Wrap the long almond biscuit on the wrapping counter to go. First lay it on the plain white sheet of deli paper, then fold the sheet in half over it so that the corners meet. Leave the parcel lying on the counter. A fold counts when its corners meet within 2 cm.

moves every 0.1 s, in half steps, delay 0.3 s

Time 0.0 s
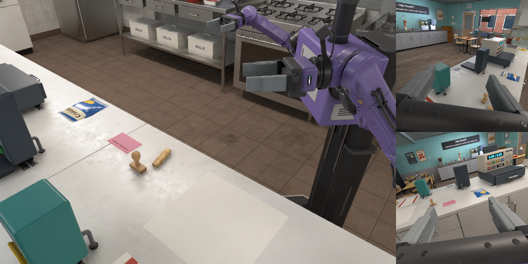C535 R518604609419507442442503582094e634642632 L524569397400507506506514599094e631629380

hold
L495506504502498499500
L490514511505494496496e507484497
L475534527508486490500e507470492
L461552544514478483496
L444576565520470476500
L431594580526464471495
L424608589529458467500
L421614593531456466496
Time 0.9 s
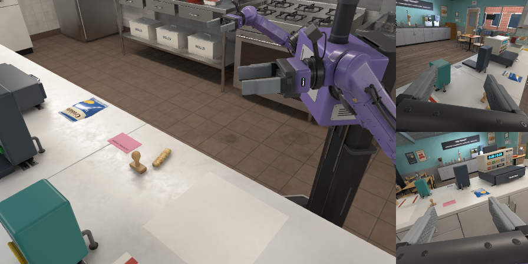C535 R518604609419507442442503582094e634642632 L520574401401513498500509600086e631623378

L420616595533454466500
L421616597533454466495
L422618599532452464500
L422618601532454464496
L423618602532454464500
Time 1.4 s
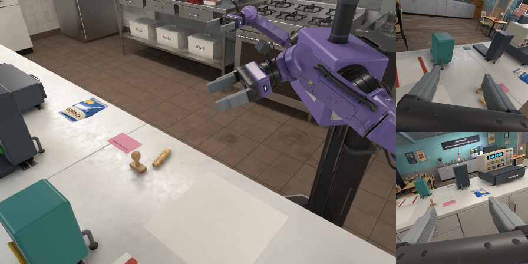C535 R518604609419507442442503582094e634642632 L505595419410537477472492596072e610597377

L423616602532454464496
L426616603532454464500
L425614606532456464495
L428616607532456464500
L428616607535454465497
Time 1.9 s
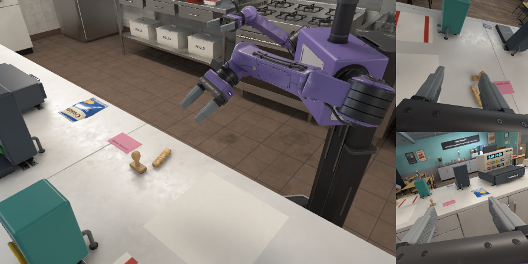C535 R518604609419507442442503582094e634642632 L490618438433563462440484579064e578579397

L432616598533456466500
L438614587532460468500
L446614561524470476500
L456612535
L467602510
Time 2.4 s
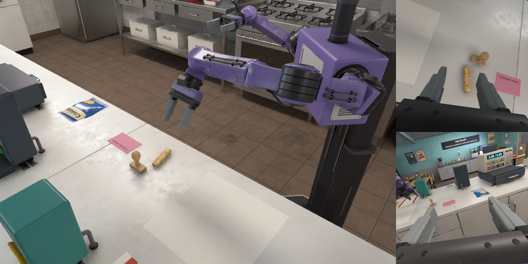C535 R518604609419507442443503582094e634642632 L476641458464585461416488552056e554587424

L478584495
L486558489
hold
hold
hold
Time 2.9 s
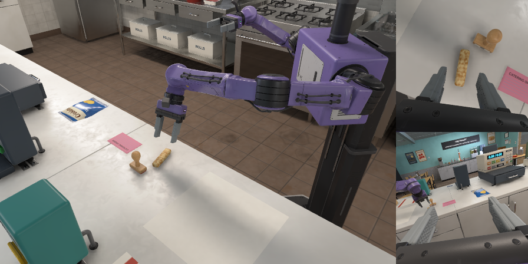C535 R518604609419507442442503582094e634642632 L468662464476590464410492542056e549600434

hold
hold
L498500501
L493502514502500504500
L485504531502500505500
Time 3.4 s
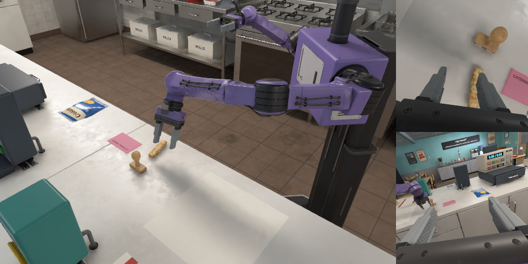C535 R518604609419507442442503582094e634642632 L468664463475590465410491543056e549601434

L476506550504500509500
L471508561505500511500
L472508559505500511500
L477506547504500509500
L487504530
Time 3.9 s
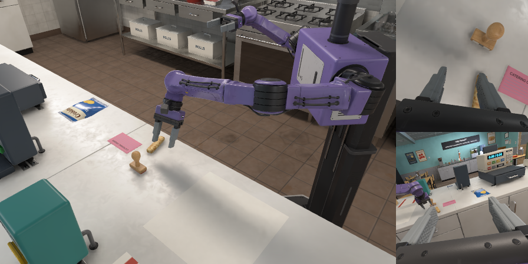C535 R518604609419507442442503582094e634642632 L465665468472590466410488542056e548602439

hold
L498500505
hold
hold
hold
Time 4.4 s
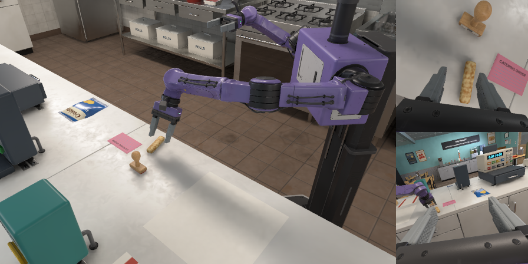C535 R518604609419507442442503582094e634642632 L462666475468589468411483542056e547604444

L494504516
L487512530500502500500
L480528538
L475542533
L478548519
L482546504
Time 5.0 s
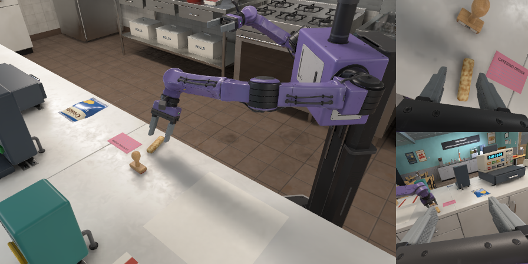C535 R518604609419507442442503582094e634642632 L460667479468589468411483543056e547606450

L489530496
hold
hold
hold
hold
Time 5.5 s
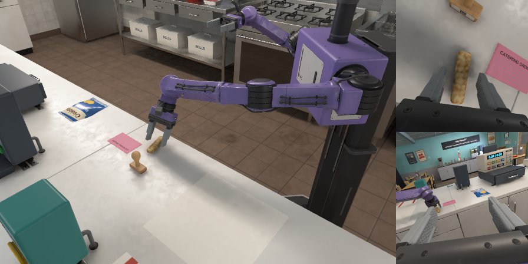C535 R518604609419507442442503582094e634642632 L457675481468589468411483543056e548613458

L500500500500500500497
L500500500500500500497
L500500500500500500497
L500500500500500500497
L499500498500500500497
L499500498500500500497
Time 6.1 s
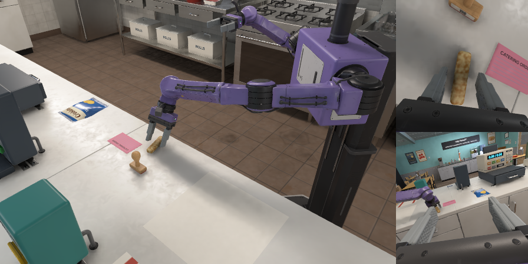C535 R518604609419507442442503582094e634642632 L457675481468589468411483543052e548613458

L500500500500500500497
L500500500501500502497
L500500500501500502497
L502500499500500500497
L502500499500500500497
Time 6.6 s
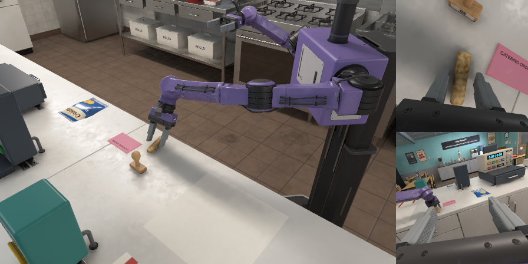C535 R518604609419507442442503582094e634642632 L457675481468589468411483543044e548613458

L500500500500500500497
L500500500500500500497
L500500500500500500497
L500500500500500500497
L500500500500500500497
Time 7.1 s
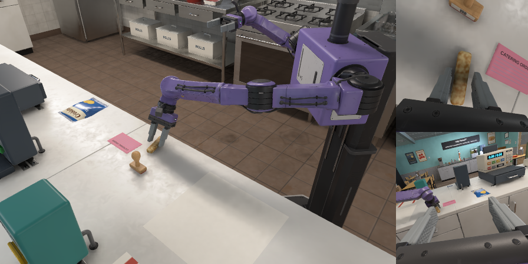C535 R518604609419507442442503582094e634642632 L457675480467589468411483543037e548613458

L500500500500500500497
L500500500500500500497
L500500500500500500497
L500500500500500500496
hold
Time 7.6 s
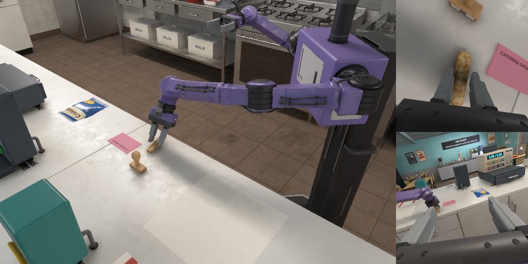C535 R518604609419507442442503582094e634642632 L457675480467589469411483543029e548613458

L500498500500500500497
hold
L500498500500500500497
L503488497500500500497
L503468492500500500497
L509444481500502500497
L517426464500506500497
